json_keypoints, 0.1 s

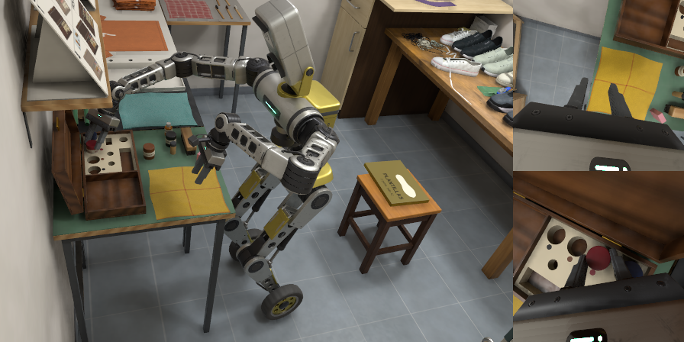R 658 -287 858, 50 29 -82, 50 -87 0, 41. L 419 121 985, 37 -6 -93, -17 -99 0, 38. Base. Camera 875 1111 1965, -43 -63 -65, -88 45 14
{"right": {"points": [598.0, -321.3, 955.9, 642.8, -260.4, 857.9, 673.3, -313.1, 858.0]}, "left": {"points": [374.7, 127.9, 1096.3, 414.3, 92.0, 985.0, 424.1, 149.6, 985.2]}, "base": [0.0, 0.0, 0.000]}

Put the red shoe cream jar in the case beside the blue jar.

{"right": {"points": [598.7, -320.6, 954.6, 639.1, -253.8, 855.9, 677.2, -319.6, 856.2]}, "left": {"points": [374.9, 127.8, 1096.3, 414.5, 91.9, 984.9, 424.3, 149.5, 985.2]}, "base": [-0.1, 0.0, 0.000]}
